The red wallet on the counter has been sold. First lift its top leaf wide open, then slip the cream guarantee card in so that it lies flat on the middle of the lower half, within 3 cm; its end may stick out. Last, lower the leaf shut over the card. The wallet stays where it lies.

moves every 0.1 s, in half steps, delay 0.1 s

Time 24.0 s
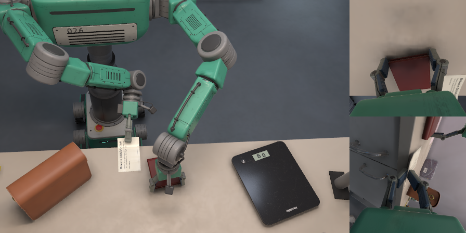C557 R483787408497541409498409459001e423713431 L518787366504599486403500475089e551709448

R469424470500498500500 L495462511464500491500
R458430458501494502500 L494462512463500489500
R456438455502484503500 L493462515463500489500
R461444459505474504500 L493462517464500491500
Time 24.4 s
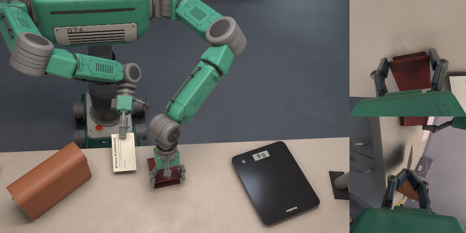C557 R478773403499541409500409459001e413702429 L518781368510592463403500474089e556699454

R468450466506468505500 L494464519464500491500e506464523
R474454470507466507500 L492466520463500489500e504472519
R478458472507466507500 L493470522463500489500e506480515
R479460473506466505500 L493470525463500489500
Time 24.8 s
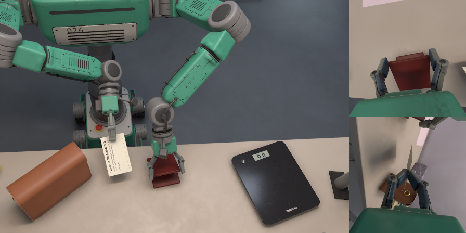C557 R471763395516545412512411456001e394691427 L517774372516579440403500475089e557689460

R483462476505466507500 L494470526463500489500
R484466474506466508500 L492472527463500489500
R487470475507466507500 L492474527463500489500
R488472476506466505500 L491478529461500491500
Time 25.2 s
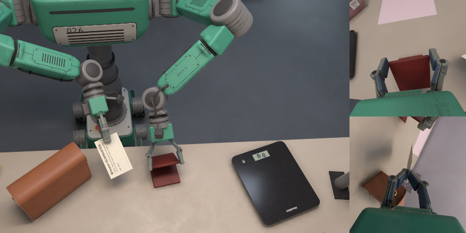C557 R468756390534550420527414457001e376685427 L516768377521559422403501475089e558687462

R489474478506466505500 L489480530461500491500e498524484
R492476479507466507500 L489482533461500491500e493526480
R495478479507466507500 L489484533463500489500e485526476
R498482480507464507500 L488488535463500489500e459512470
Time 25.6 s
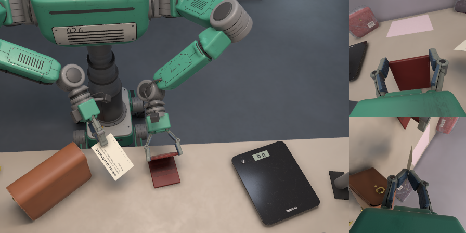C557 R466751384549556433541417461001e364683430 L514765383524535409403500475089e558690460

R498484480506466505500 L488492535463500489500e392470466
R497486482506468505500 L489490533464500491500e352454468
R496490488506472505500e527462528 L491492529470498489500e365474473
R500488486502476503500e528470519 L495494523477496492500e407502476
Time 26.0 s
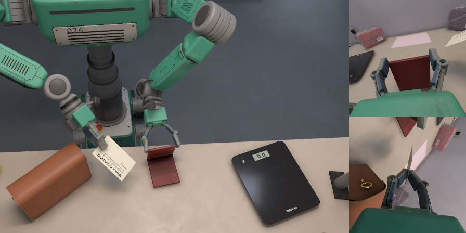C557 R466748380560561449554422469001e361677434 L512763389524508403403499476089e541686454

R504490488502480503500e510498500 L498496521478498493500e435518477
R506492488503480505500e477546467 L495500528479500495500e438524478
R507498490505472507500e446604438 L490506544479500495500e422530477
R503498483506468505500 L483512559e414522485
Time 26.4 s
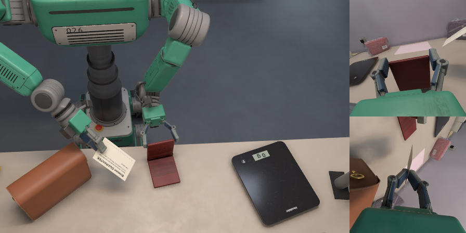C557 R467747377566564461560424476001e362676434 L511763394525491404403500475089e525687450

R498498480506464505500 L478524569507498500500e418504499
R502498482506464505500 L480536573525498504500e443494506
R507500485506464505500 L484548570535498507500
R510500486505466507500 L490560559536498509500
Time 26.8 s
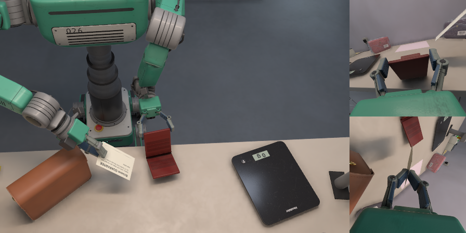C557 R467747372570569480568428487001e355699423 L507768407525492403403500475090e509689449

R510504486505470507500 L494570543536500509500
R508502487503474505500 L498564528533500508500
R507500493502480503500 L499550516525500507500e517512493
R505498497502488503500 L499532508515500504500e515510494
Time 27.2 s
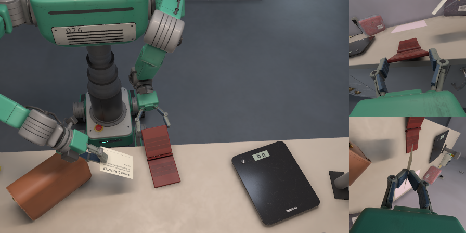C557 R468748369569572498572431500001e361709418 L505781416525517405403500475090e509692447

R503496500 L501514504508500501500
hold
R500496503
hold
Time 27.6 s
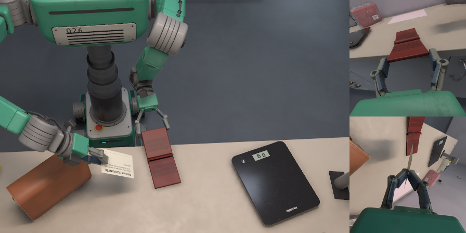C557 R468748368568573503573432503001e363711418 L505785417525524406403500475089e511693447

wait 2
R502498503 L501498502
L503498500
R502498503
hold
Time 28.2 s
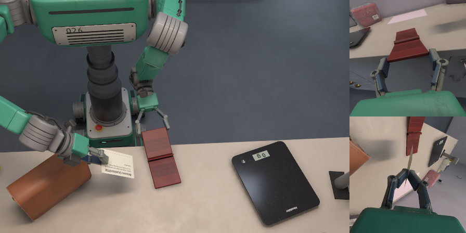C557 R469748368568573503573432503001e363711418 L505785417525524406403501475089e511693447

hold
R523504508
R548512515
R573520524
R589524525 L502498503
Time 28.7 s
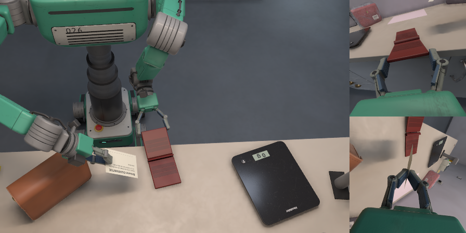C557 R473749369568573503573432503001e367711417 L505785417525524406403501475089e511693447

R598528528
R601528529e590516502
R598530528e593514507
R593532527
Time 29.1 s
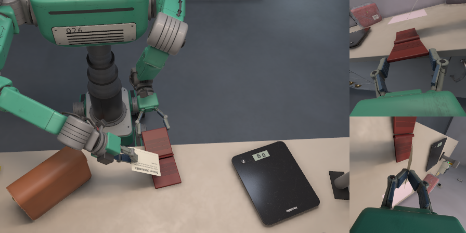C557 R492755374568573503573432503001e383714417 L505785417525524406403501475089e511693447

R568542520
R537548511499500498500
R505552504
R487550502
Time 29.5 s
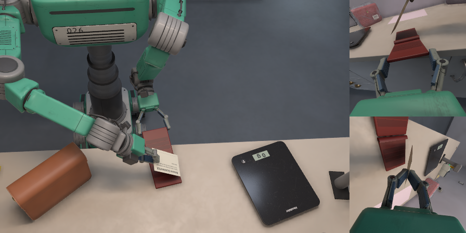C557 R507764378568573503573432503001e396718418 L505785417525524406403500475089e511693447

R472546498
R469544498
R472540498
R480536499
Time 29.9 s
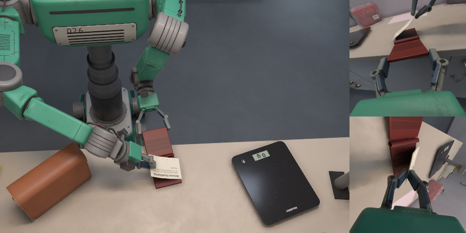C557 R503775377569573503573431503001e392724417 L505785417525524406403500475089e511693447

R484532499
R488526501
R494514502
hold
